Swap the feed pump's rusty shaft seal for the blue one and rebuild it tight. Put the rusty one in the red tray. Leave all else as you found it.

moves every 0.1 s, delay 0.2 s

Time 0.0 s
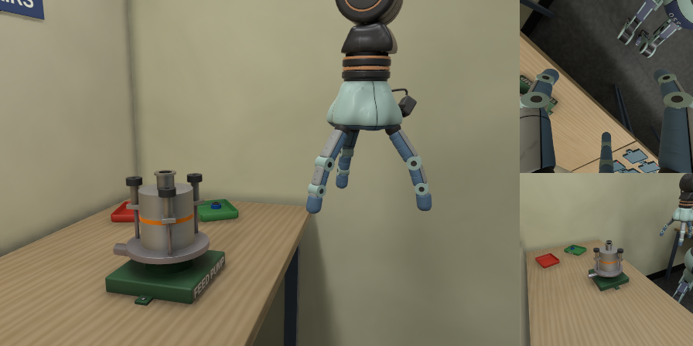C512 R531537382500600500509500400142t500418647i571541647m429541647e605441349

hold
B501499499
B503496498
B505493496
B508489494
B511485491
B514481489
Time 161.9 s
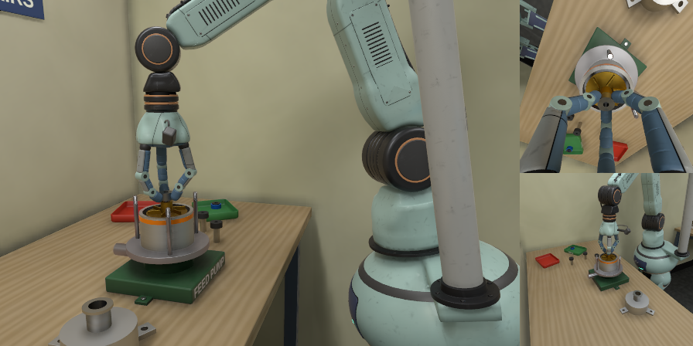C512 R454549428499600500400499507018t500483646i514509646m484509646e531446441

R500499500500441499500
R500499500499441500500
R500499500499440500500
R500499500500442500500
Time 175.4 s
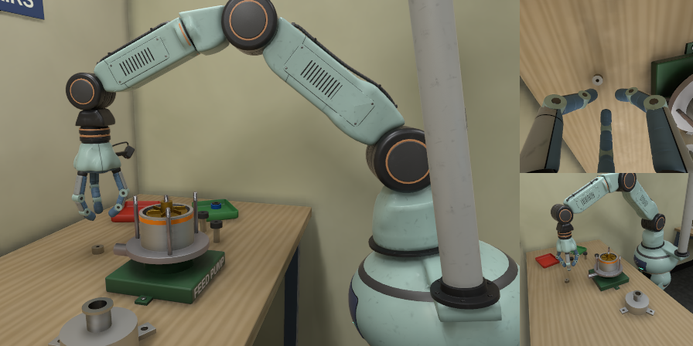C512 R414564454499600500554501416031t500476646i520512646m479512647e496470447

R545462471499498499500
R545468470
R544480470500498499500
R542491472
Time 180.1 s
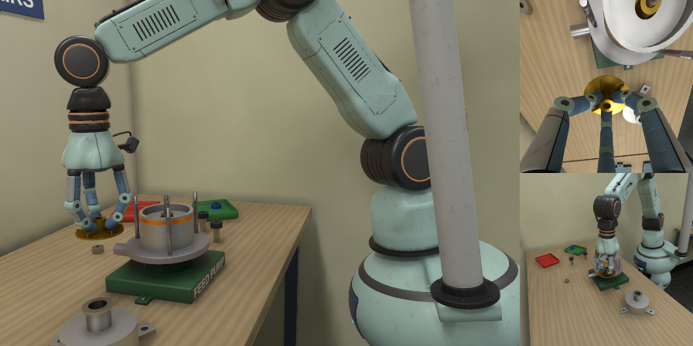C512 R430558404500600500559500419015t500485646i514508647m486508646e506461429

R484535484
R490532491
R495528496
R498523499
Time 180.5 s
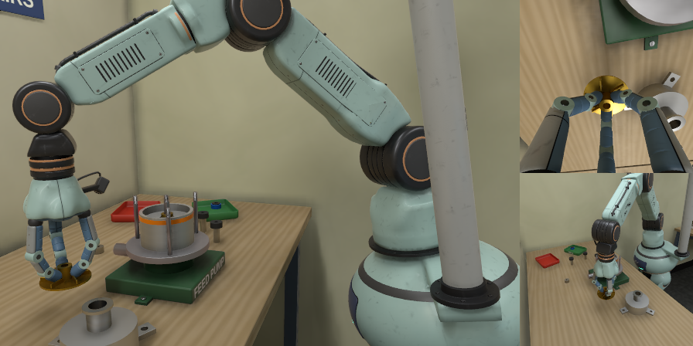C512 R420574395500600500559500419015t500485646i514508647m486508646e494474423

R500519500
R500514500
R500509500
R500504500
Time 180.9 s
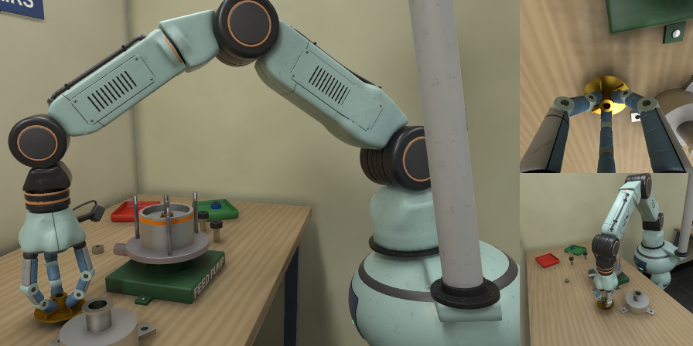C512 R419585393500600500559500419015t500485646i514508646m486508646e490480421

R500502500t500512494i485491490m515491491
Rt500504498i495497497m505497497
Rt500499500i501500500m499501500
Rt500497500i502501500m497502500
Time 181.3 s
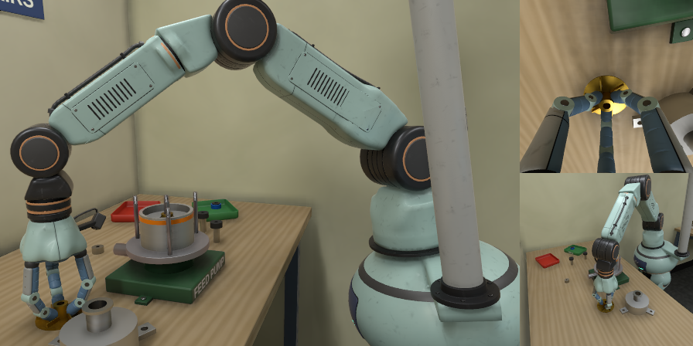C512 R419587393500600500559500419016t500485646i514508646m486508646e490481421

Rt500495500i504502500m496502500
Rt500494500i505503500m495503500
Rt500494500i505503500m496502500
Rt500497500i503502500m498501500
Ri501500500
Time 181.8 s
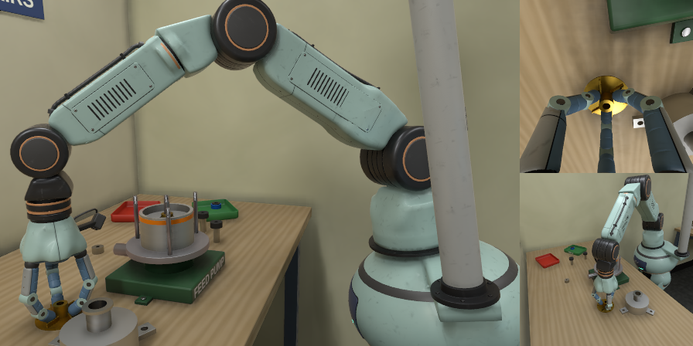C512 R419587393500600500559500419025t500480646i518510646m482510646e490481421

Ri499500500
Rt500503499i496498499m504498499
Rt500507497i491495496m509495496
Rt500500501i500500501m499500500
Rt500498501m497502501
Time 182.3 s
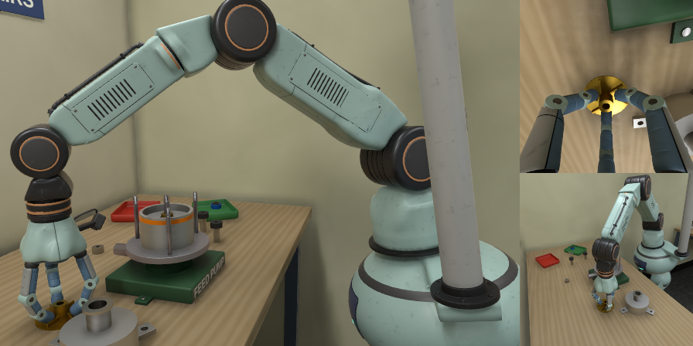C512 R419587393500600500559500419026t500478646i518511646m482510646e490481421

R500496500i505503502m495503502
R500490500i502501500m498501501
R500478500
R500466500t500493500i505503500m495503500
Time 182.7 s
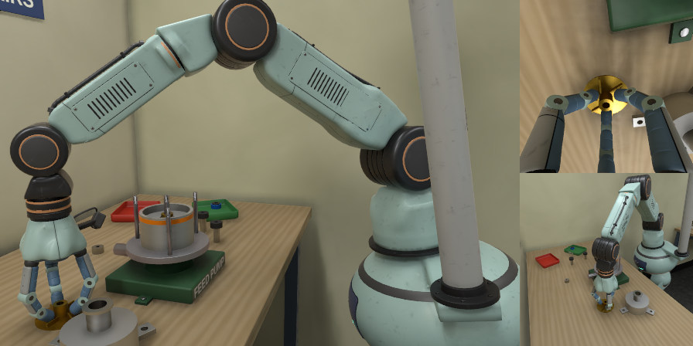C512 R419586393500600500559500419028t500478646i519511647m481511646e490480421

R501459500t500482500i516509500m485509500
R501457501t500471500i525515500m475514500
R503456503500501500500t500467500i530517500m470517500
R506457506500502500500
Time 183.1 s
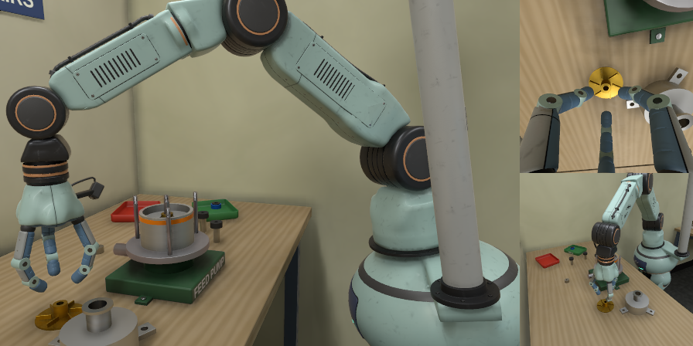C512 R419571393499600500559500419051t500466647i529516647m472516647e494475422

R510458509500503499500
R512460512500503499500
R514467514501504500500
R515476514501504500500
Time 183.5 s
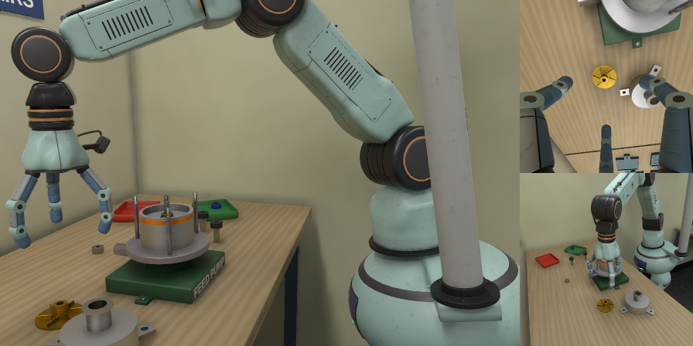C512 R422552396500600499556500417108t500438647i554531647m447531647e501467425

R515486514500504499500
R514495514500504499500
R514499514500504500500
R515500514500505500500
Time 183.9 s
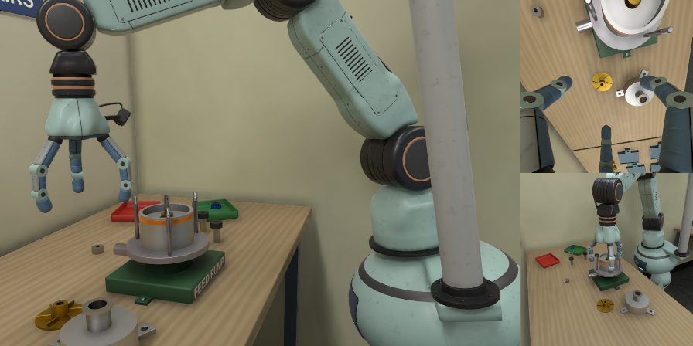C512 R429543403500600500551500414109t500437647i554531647m446531647e509459429

R515500515500505500500
R514500515500504500500
R514500514500504499500
R515500514500504499500
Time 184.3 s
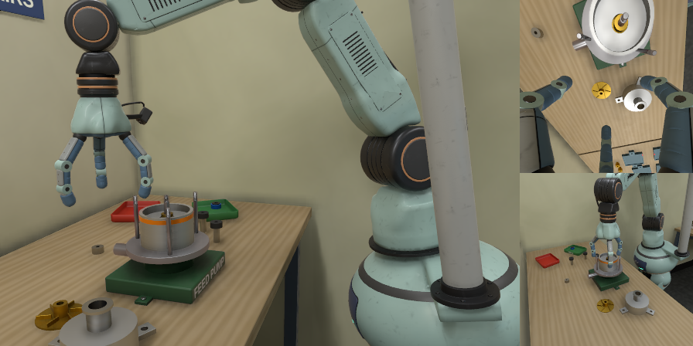C512 R435543409499600500545500410109t500437647i554531647m446531647e515455433

R515500514501504500500
R515500514501504500500
R515500514500505500500
R514500514500505500500
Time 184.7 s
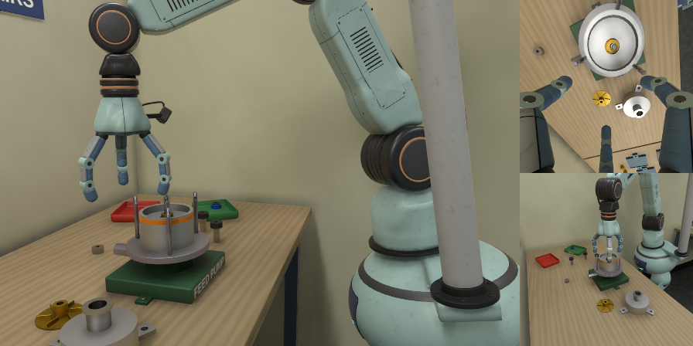C512 R441543416499600500539500408109t500437647i554531647m446531647e521451436

R514500514500504499500
R515500514500504499500
R515500514500504500500
R514500514500504500500
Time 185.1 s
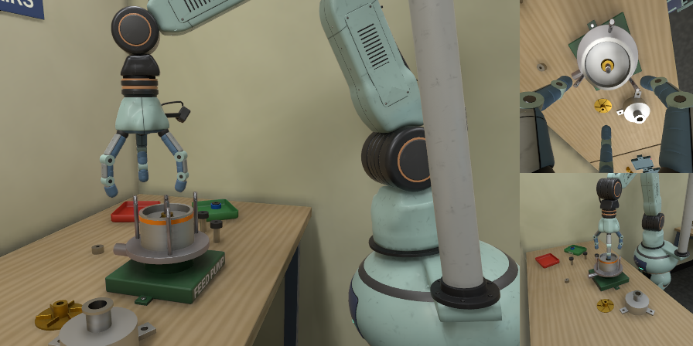C512 R448543422500600500532500405109t500437647i554531647m446531647e527448439

R511501511500503500500
R508502508500502500500
R505508505
R502516502501501500500
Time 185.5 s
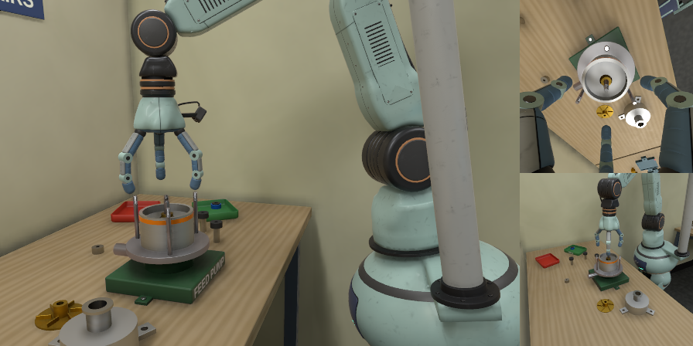C512 R453543427499600499527500404109t500437647i554531647m446531647e532446441

R500526501
R499531500
R500529500
R500524500
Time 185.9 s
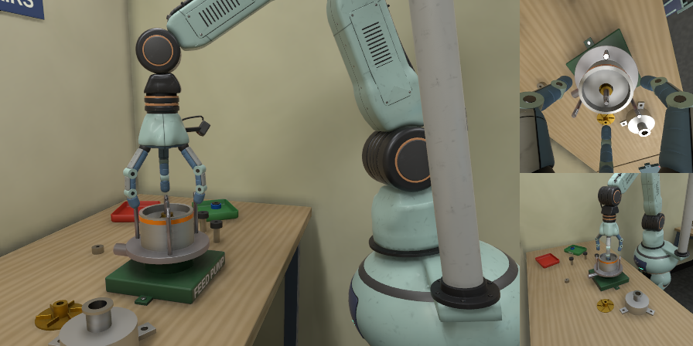C512 R454552428500600500526500404109t500437647i554531647m446531647e531446441

R500515500
R500507499
hold
hold
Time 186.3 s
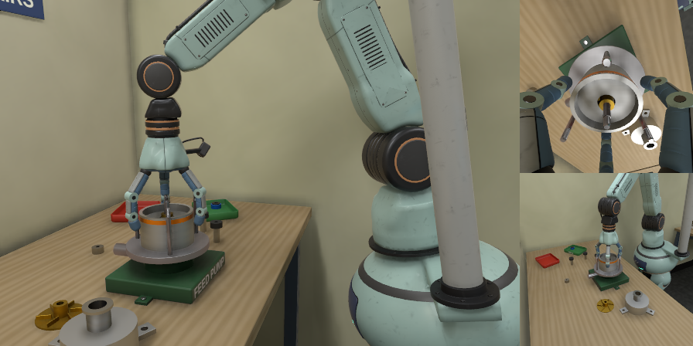C512 R454561428500600500526500403109t500437647i554531647m446531647e526448440

R500500500t500509500i496498500m505498500
hold
Rt500506500i496498500m505497500
Rt500496500i496498500m504497500
Ri496498500m504497500
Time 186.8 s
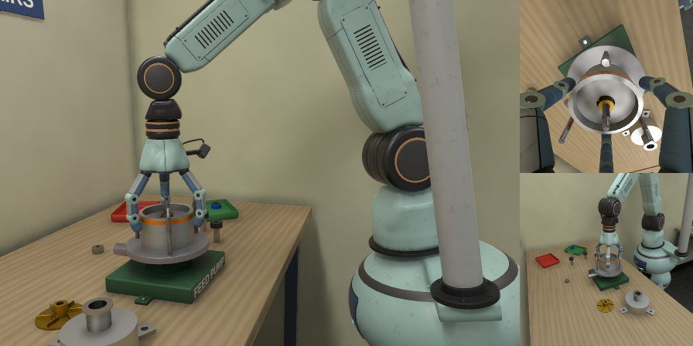C512 R454561428499600500526500404101t500444647i552530647m449530646e525449440

Ri496498500m501500500
Rt500498500i499500500
Rt500510500i490494500m511494500
Rt500519499i479488497m522487497
Rt500524497i470483494m530483494
hold
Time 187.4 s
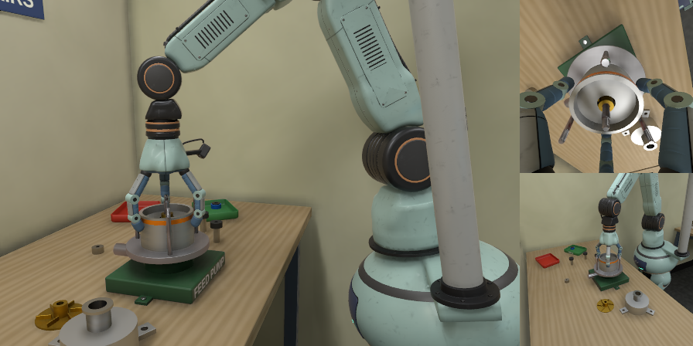C512 R454561428499600500526500404096t500442647i548527647m452527647e525449440

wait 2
R500498500t500520498
R500495500
R500489500
R500484500
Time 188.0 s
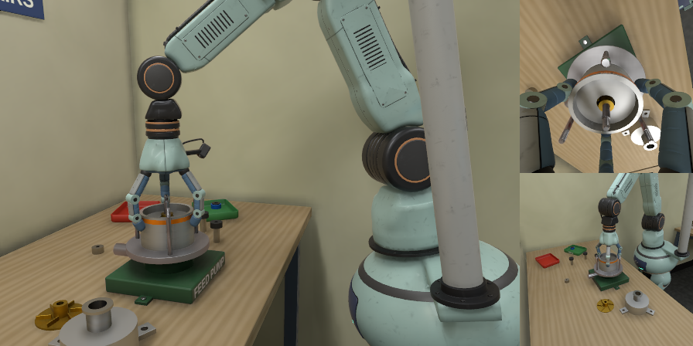C512 R454561428499600500526500404091t500446646i547526647m454526646e526448440

R500478500
R500475500
R500475500
R500475500
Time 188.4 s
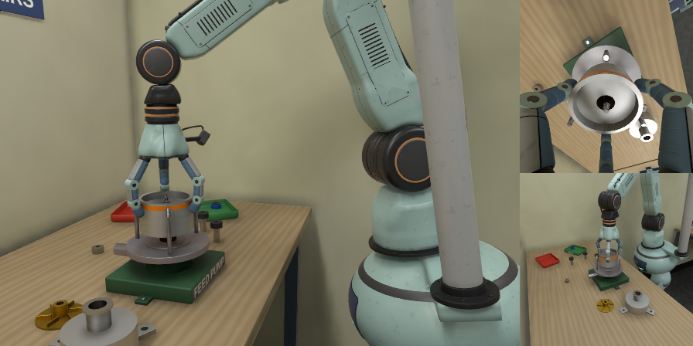C512 R454553428499600500526500404091t500446646i547526647m454526646e529447440

R500476500
R500476500
R500476500
R500478500i471485494m529485494
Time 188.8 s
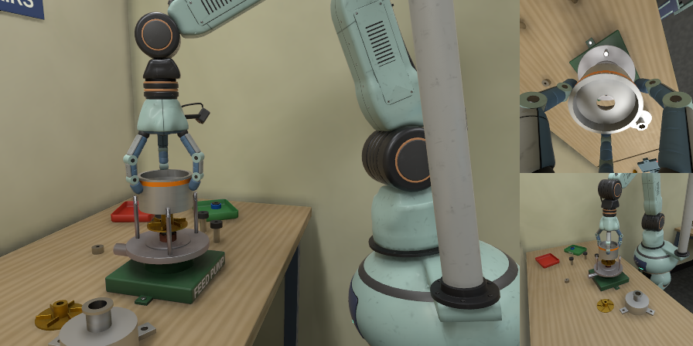C512 R454542428499600500526500404091t500446646i547526647m454526646e533445441

R499482500
R495486500
R487491500
R479496500
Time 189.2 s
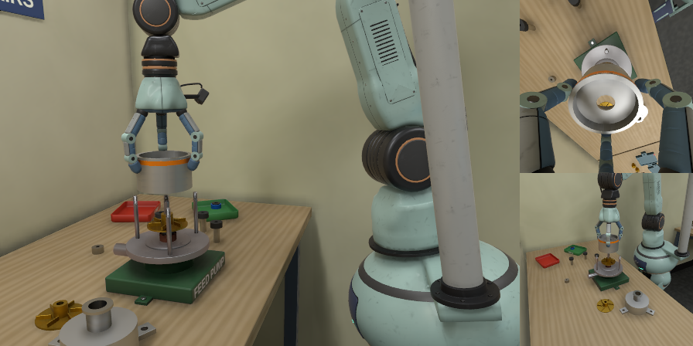C512 R454534428499600500526500404091t500446646i547526647m454526646e536444441

R471499500
R465499500
R462500500
R461502499500500500500
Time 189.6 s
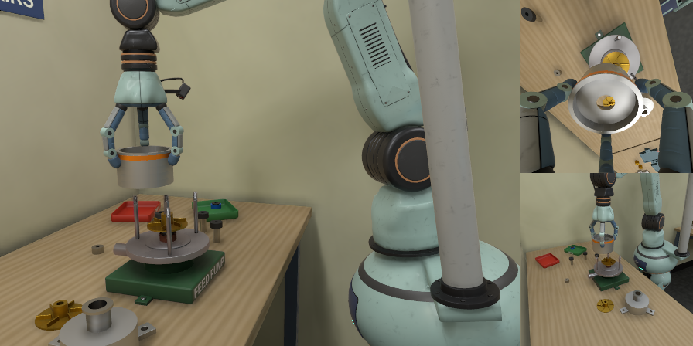C512 R443532428500600500526500404091t500446646i547526647m454526646e529447440

R461507499
R461514499
R461523500m530486494
R460529500
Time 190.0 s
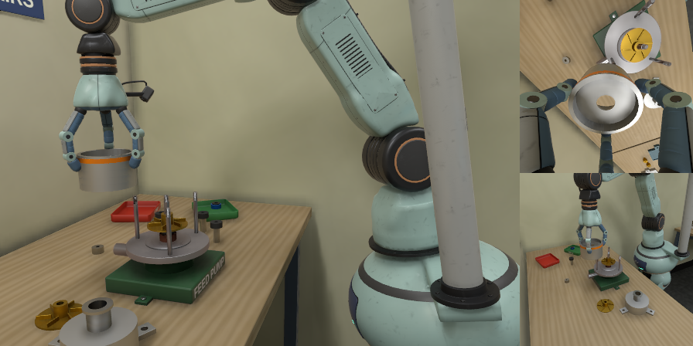C512 R426535428500600500526500404091t500446646i547526647m454526646e513455438

R461533499
R463536499
R469536500
R476535500
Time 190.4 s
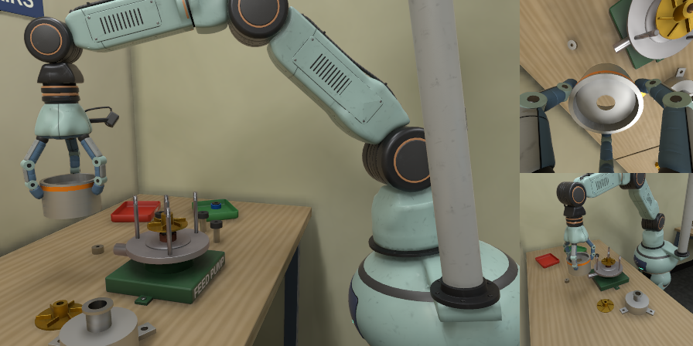C512 R409548427501600500526500404091t500446646i547526646m454527646e496470436

R485536500
R492535500
R497531500
R500529500
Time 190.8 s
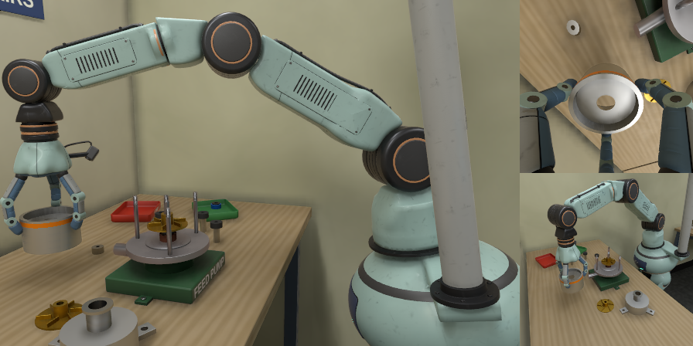C512 R400564427500600500526500404091t500446646i547526646m454527646e485484435

R501523500
R501519500
R500512500
R500508500
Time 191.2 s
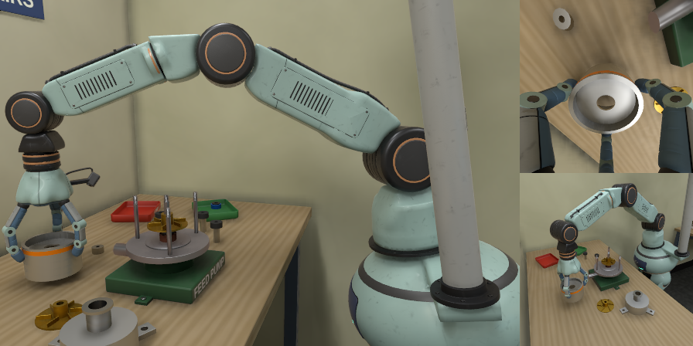C512 R399576427500600500526500404091t500446646i547526646m454527646e483488435

R500504500i470486494
R500502500t500515499i477489497m522489497
Rt500505500i492496500m508496500
Rt500499500i501500500m499500500
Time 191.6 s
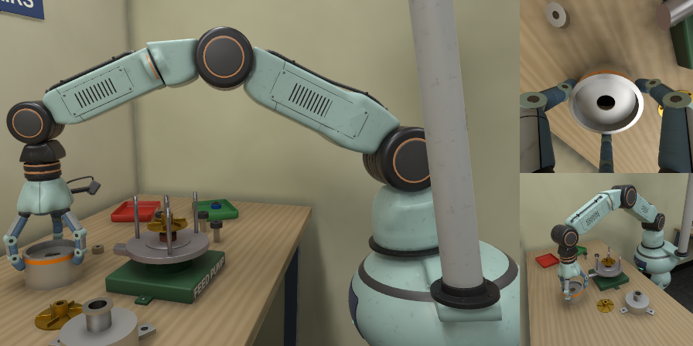C512 R399580427499600500526500404091t500446646i547527646m454527646e482490435

Rt500497500i503501500m497502500
Rt500495500i504502500m496502500
Rt500494500i505503500m494504500
Rt500496500m496503500
Rt500499500i502502500m498501500
Ri500501500
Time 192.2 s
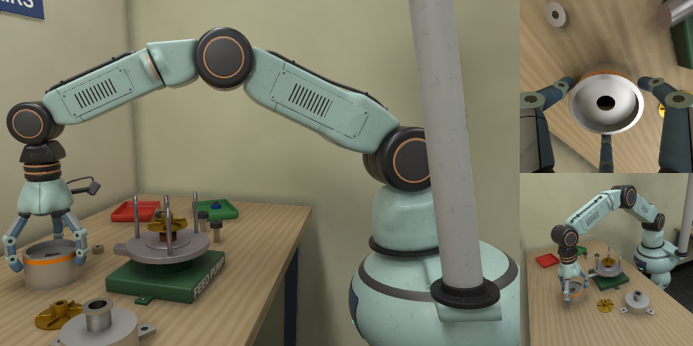C512 R399580427500600500526500404104t500439647i552529647m448530647e482490435

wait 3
R500496500
R500489500
R501477500
R501465499t500506500i495497500m505497500
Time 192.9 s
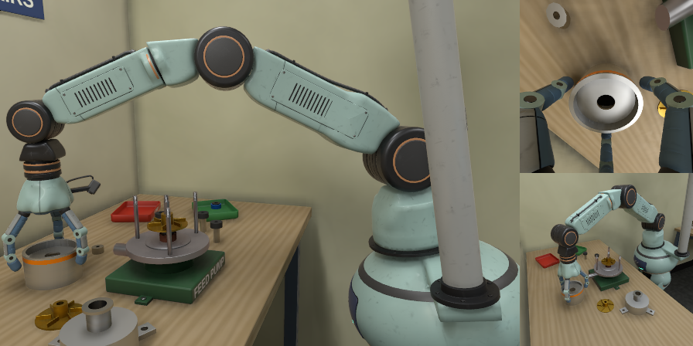C512 R399579427500600500526500403106t500439647i553531647m447530647e482490435

R501458499t500512500i490494500m510494500
R503456500i490494500m510494500
R513455501t500507500i490494500m510494500
R525458501t500504500i490494500m510494500
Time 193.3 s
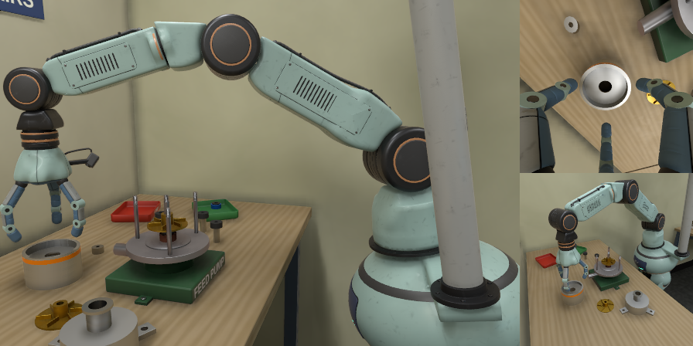C512 R400563427499600500526500403090t500447647i547527647m454527647e485485435

R541463500t500504500i490494500m510494500
R553472500t500511500i490494500m511494500
R559483501t500512500i489494500m511494500
R561493502t500512500i489494500m511494500
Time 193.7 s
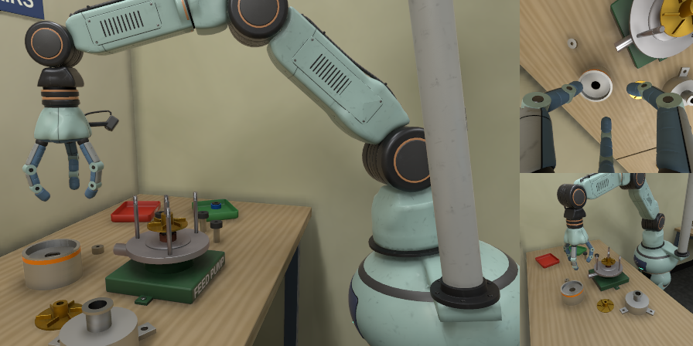C512 R413546427499600500526500403068t500454647i535520647m465520647e496470436

R560499501t500512500i490495500m506497500
R559500501t500511500i495497500m505497500
R550501501t500505500i497498500m504498500
R538502501i498499499m502499499
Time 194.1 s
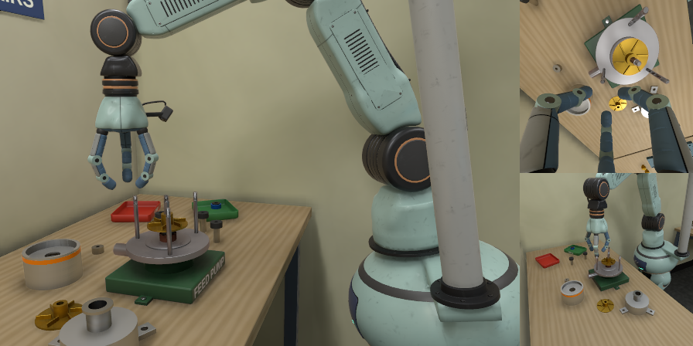C512 R440543428499600500526500403040t500470647i523513647m476514647e519452439

R522506500t500505498i492495497m508495497
R510510500t500501500i499499500m501499500
R503511500t500505498i495497498m506497498
R500508500t500500501i503502501m497502501
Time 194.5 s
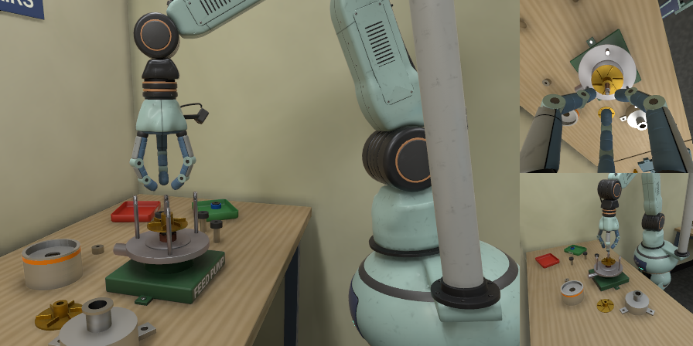C512 R454544428499600500526500404028t500476646i518510645m482511645e533445441

R499504500i503502501
hold
hold
hold
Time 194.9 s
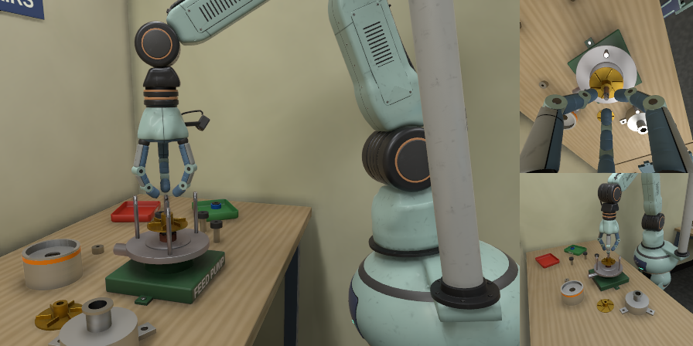C512 R454547428500600500526500404030t500476647i520511646m480512646e532446441

R500500500500494500500
R500501500500487500500
R500506500500479500500
R500512500500475500500
R500519500500482500500
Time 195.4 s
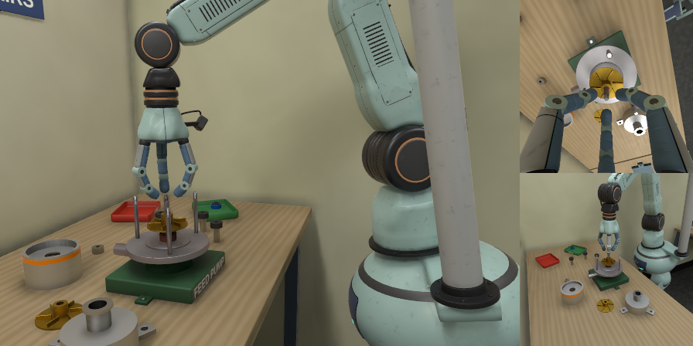C512 R454547428500600500535500406031t500476647i520512646m479512646e532446441

R500523500500492500500
R500522500
R500517500
R500510500
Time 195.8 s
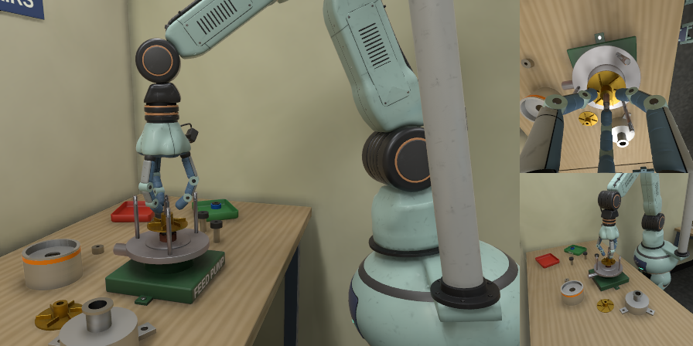C512 R454555428500600500558500419032t500476647i520512646m479512646e528447440

R500505500t500505500i496498500m503498500
hold
Rt500505500i496498500m504498500
Rt500505500i496497500m504498500
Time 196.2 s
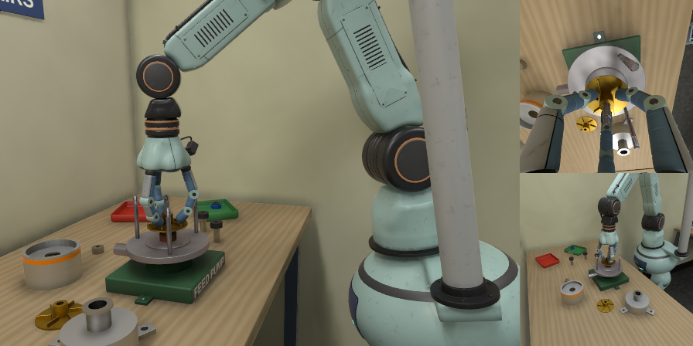C512 R454560428500600500558500419030t500477647i520512646m480512646e526448440

Rt500505500i496497500
Rt500506500i496497500m504498500
Rt500502499i498499499m501499500
Rt500507496i491495495m508495496
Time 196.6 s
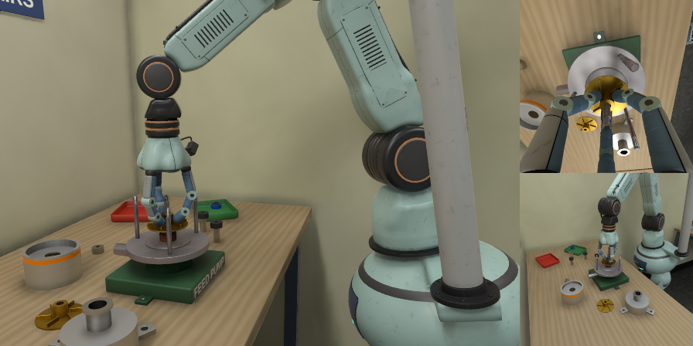C512 R454560428500600500558500419020t500483647i516509647m484510646e526448440

Rt500513493i484490490m515491491
Rt500517491i480488487m520489488
Rm518490489
Rt500515492
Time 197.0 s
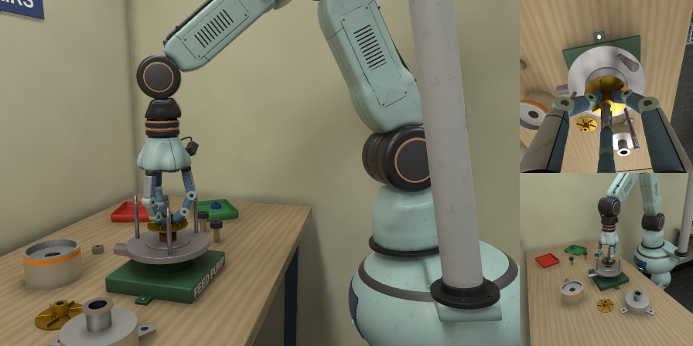C512 R454560428500600500558500419016t500485646i514509646m485508646e526448440

hold
Rm518490489
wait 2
R500498500
R500496500
R500490500
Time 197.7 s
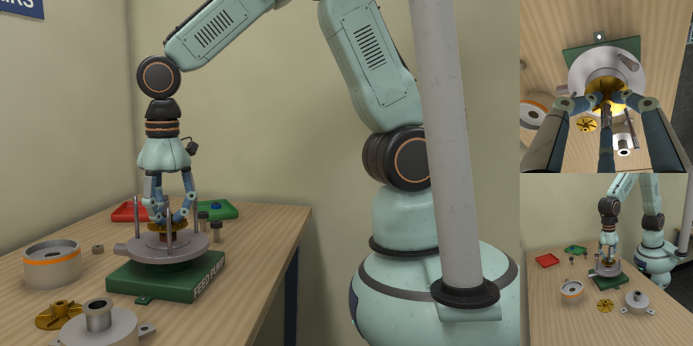C512 R454560428500600500558500419015t500486646i514508646m486508646e526448440

R500483500
R500478500i482487488
R501477500
R501477500
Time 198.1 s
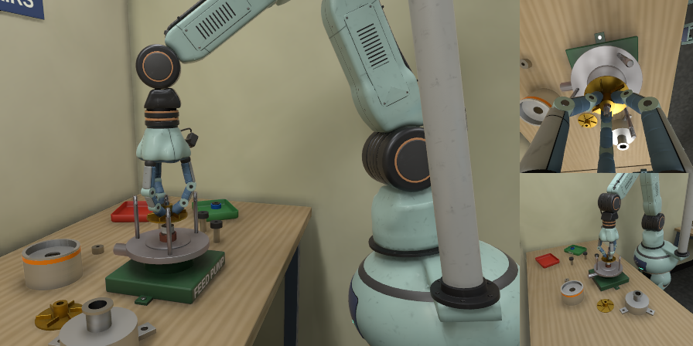C512 R454555428500600500558500419015t500486646i514508646m486508646e528448440

R500477500
R500480500
R500484501
R499490507
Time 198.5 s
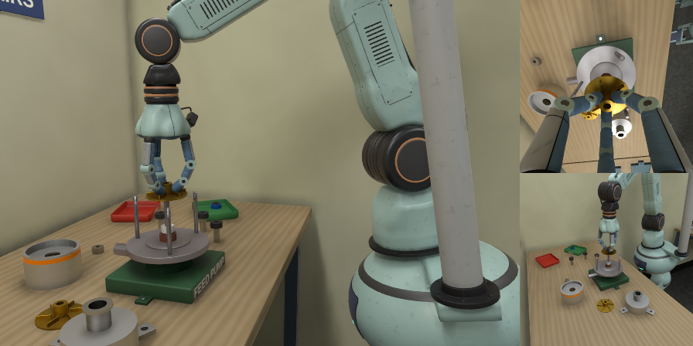C512 R454545428500600500558500419015t500486646i514508646m486508646e532446441

R498495514
R497498522
R497500530
R497505536
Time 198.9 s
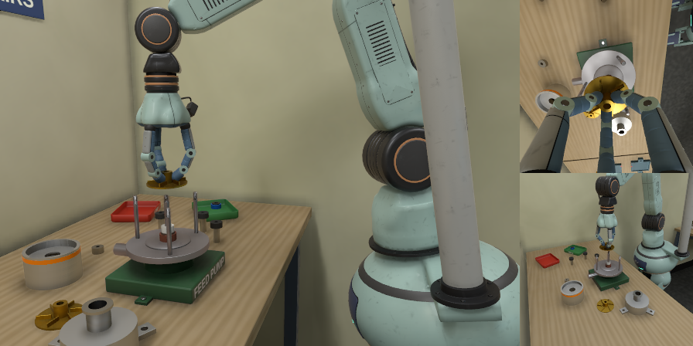C512 R454541433500600500558500419015t500486646i514508646m486508646e534445441

R496510539
R495519540
R495526539
R496532539500500500500
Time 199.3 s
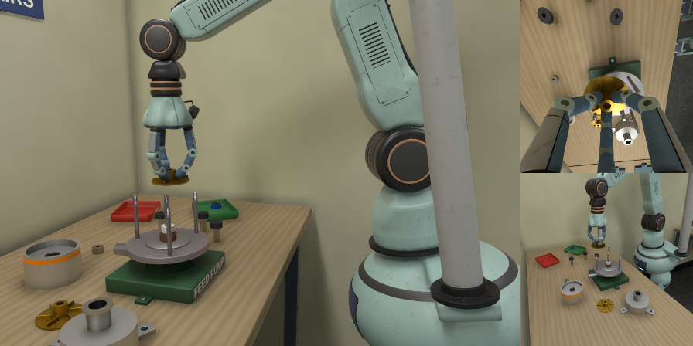C512 R452544449500600500558500419015t500486646i514508646m486508646e532446444

R496536539
R496537537
R496537534
R497536525m518491489
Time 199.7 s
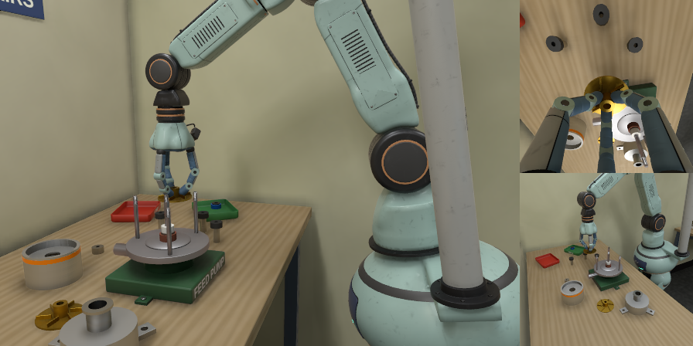C512 R450559466500600499558499419015t500486646i514508646m486508646e524450448

R498536516
R499533508
R500530503
R500525500
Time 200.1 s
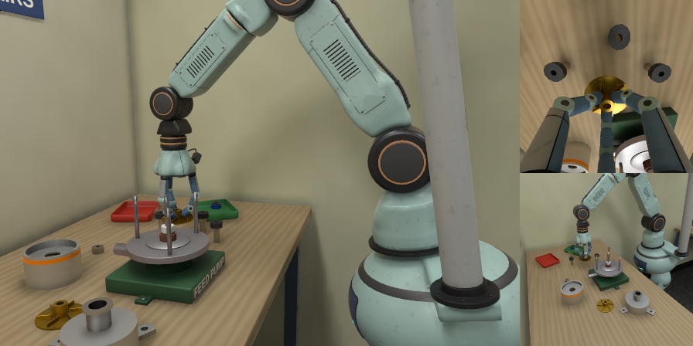C512 R448575476500600500558499419015t500486646i514508646m486508646e514457454

R500519499
R501514500
R501510500
R500505500
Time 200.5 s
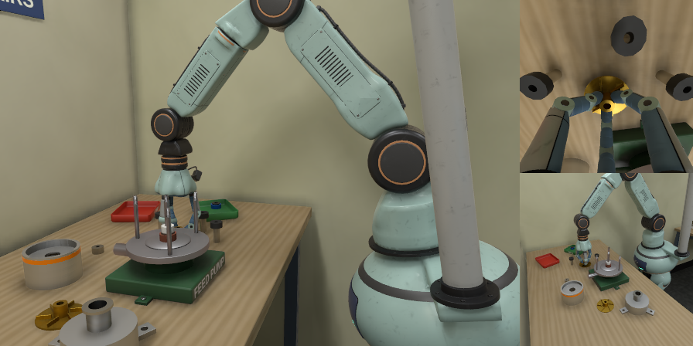C512 R448585476500600500558500419015t500486646i514508646m486508646e508461456

Rt500511494i486490491m514493492
Rt500504498i495497498m505497498
Rt500499500i501501500m499500500
Rt500497500i502502500m497502500
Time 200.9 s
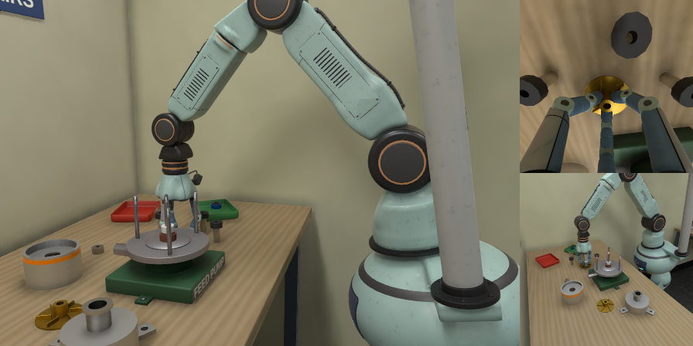C512 R448587476500600500558500419015t500485646i514508646m486508645e507462457

Rt500495500i504502500m496503500
hold
R500501500i503502500m498501500
Ri501501500m500499500
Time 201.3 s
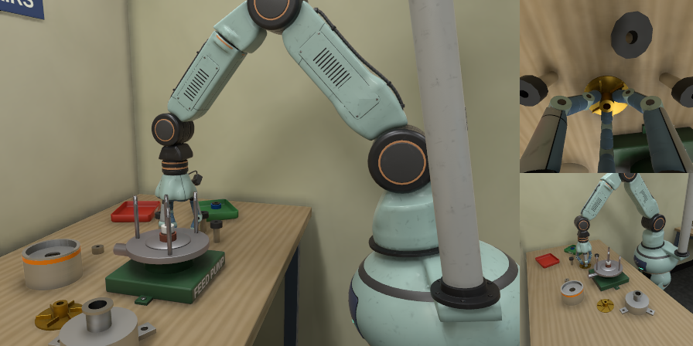C512 R448587476500600500558500419023t500481646i517510646m483511645e507462457

hold
hold
R500496500
R500490500t500495500i502501500m498501500
R500479500m497502500
